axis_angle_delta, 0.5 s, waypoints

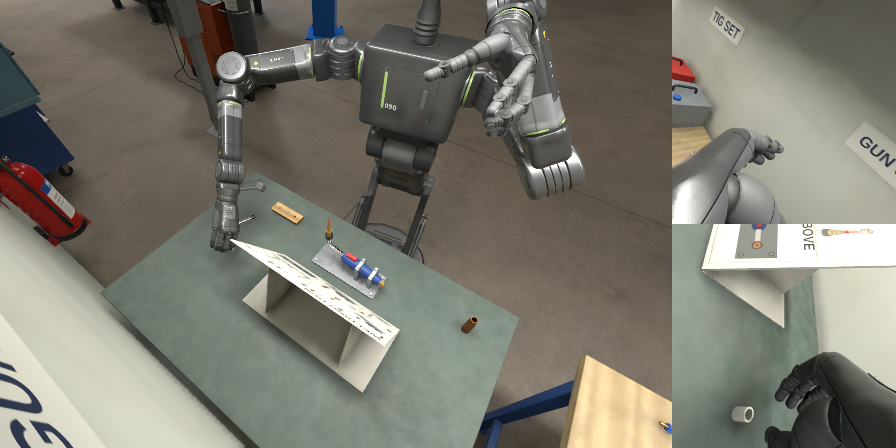R 539 -386 59, 33 -33 -89, 71 71 0, 28, tips 15 26 124, 21 68 125, 4 69 125, -13 69 122, -28 71 110. L 488 148 660, 76 -57 -31, -61 -79 -4, 96, tips 15 12 123, 21 -106 124, 4 -106 125, -13 -107 122, -28 -104 102. Base. Camera 916 159 878, -57 -25 -79, -42 91 1

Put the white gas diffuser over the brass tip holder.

right position: -1.6 0.4 -0.2; rotation: 0.74 -0.67 0.00 0.6; gripper: 2.8; thumb: 0.0 0.0 0.0; index: 0.0 0.0 0.0; middle: 0.0 0.0 0.0; little: 0.0 0.0 0.0
left position: 0.1 0.0 -0.1; rotation: -0.35 0.80 0.50 0.1; thumb: 0.0 0.0 0.0
base: 0.0 0.0 0.0
